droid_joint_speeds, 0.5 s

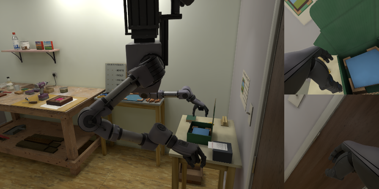R joints -62 25 129 -63 -33 92, 238 -349 222, 40 -14 -91, 85 -31 42, 28, tips 15 26 125, 22 68 125, 5 68 125, -11 40 66, -27 38 59. L joints -19 27 115 22 -54 9, 396 362 137, 4 -4 -100, -100 7 -5, 79, tips 15 1 125, 25 -93 126, 5 -94 126, -11 -40 66, -27 -37 59. Torso joints 748. Base. Camera 70 -1099 811, -8 94 -32, 100 8 -4

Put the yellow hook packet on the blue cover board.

[0.00, -0.01, 0.00, 0.00, 0.01, -0.01, 0.71, 0.000, 0.000, 0.000, 0.000, 0.000, 0.000, 0.000, 0.000, 0.000, 0.000, 0.000, 0.000, 0.000, 0.000, 0.000, 0.62, -0.20, -0.84, -0.39, 0.01, 0.32, 0.17, 0.000, 0.000, 0.000, 0.000, 0.000, 0.000, 0.000, 0.000, 0.000, 0.000, 0.000, 0.000, 0.000, 0.000, 0.000, 0.000, 0.000, 0.000, 0.000]
